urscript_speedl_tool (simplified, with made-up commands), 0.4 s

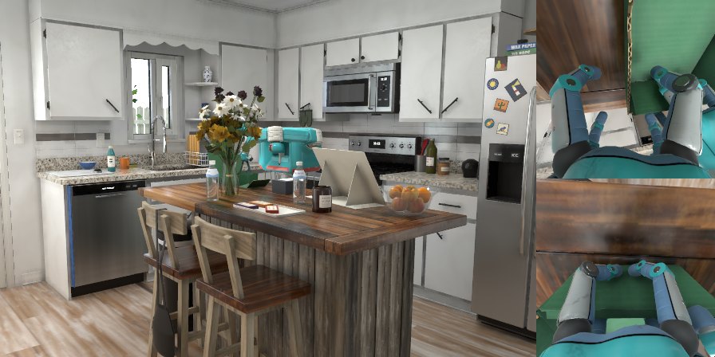R -284 380 3123, -1 100 1, 100 1 -7, 16, tips 0 -15 120, 14 0 120, 0 15 120, -15 0 120. L -190 337 3159, -28 96 5, -10 3 -99, 88, tips 0 51 123, 50 0 123, 0 -50 123, -53 0 123. Base. Camera 1340, 0 12 99, 100 0 0

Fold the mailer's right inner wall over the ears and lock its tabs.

right: speedl(in_tool([0.000, 0.000, 0.000, 0.00, 0.00, 0.00]), a=5)
right: rq_move(253)
right: set_thumb([0.000, 0.000, 0.000])
right: set_index([0.000, 0.000, 0.000])
right: set_middle([0.000, 0.000, 0.000])
right: set_ring([0.000, 0.000, 0.000])
left: speedl(in_tool([-0.005, 0.001, -0.028, 0.00, 0.00, 0.00]), a=5)
left: rq_move(77)
left: set_thumb([0.000, 0.000, 0.000])
left: set_index([0.000, 0.000, 0.000])
left: set_middle([0.000, 0.000, 0.000])
left: set_ring([0.006, 0.000, 0.001])
set_base([0.000, 0.000, 0.000])
